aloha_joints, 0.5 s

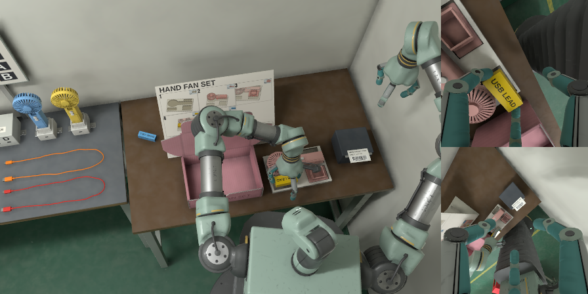R joints 132 25 -111 56 -113 141 -55, 545 -242 1233, 0 0 -100, -87 -50 0, 73, tips 0 -44 147, 39 22 146, -38 22 146. L joints 102 14 -113 107 -93 76 -99, 384 2 871, -20 -7 -98, -93 -29 21, 92, tips 0 61 147, 45 -23 147, -45 -23 147. Torso joints 319. Base. Camera -231 183 2299, 46 4 -89, 10 -100 0
[1.780, 0.240, -1.970, 1.868, -1.618, 1.327, -1.734, 0.65, 0.000, 0.061, 0.147, 0.045, -0.023, 0.147, -0.045, -0.023, 0.147, 2.301, 0.434, -1.939, 0.971, -1.964, 2.462, -0.966, 0.51, 0.000, -0.044, 0.147, 0.039, 0.022, 0.146, -0.038, 0.022, 0.146, 0.319, 0.000, 0.000, 0.000]

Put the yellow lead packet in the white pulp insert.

[1.677, 0.299, -1.949, 1.778, -1.537, 1.307, -1.917, 0.54, 0.000, 0.062, 0.147, 0.033, -0.021, 0.147, -0.032, -0.020, 0.146, 2.301, 0.434, -1.939, 0.971, -1.964, 2.462, -0.966, 0.51, 0.000, -0.044, 0.147, 0.038, 0.022, 0.146, -0.038, 0.022, 0.146, 0.319, 0.000, 0.000, 0.000]
